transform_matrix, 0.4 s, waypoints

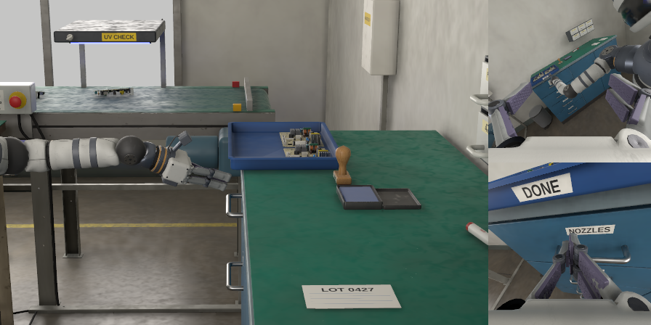R 421 -766 783, 24 -89 -38, -96 -17 -21, 0. L 357 7 1090, -36 -93 -11, -83 37 -41, 120. Camera -1438 -782 1322, 97 -2 -26, -2 -100 0
right matrix: -0.127 -0.962 0.241 0.421 -0.413 -0.170 -0.895 -0.766 0.902 -0.213 -0.375 0.783; gripper: 0.000
left matrix: -0.424 -0.832 -0.359 0.357 0.053 0.372 -0.927 0.007 0.904 -0.412 -0.114 1.090; gripper: 0.120

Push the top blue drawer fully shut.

right matrix: -0.130 -0.962 0.238 0.421 -0.411 -0.167 -0.896 -0.707 0.902 -0.214 -0.374 0.812; gripper: 0.059
left matrix: -0.424 -0.832 -0.358 0.357 0.053 0.371 -0.927 0.007 0.904 -0.412 -0.113 1.090
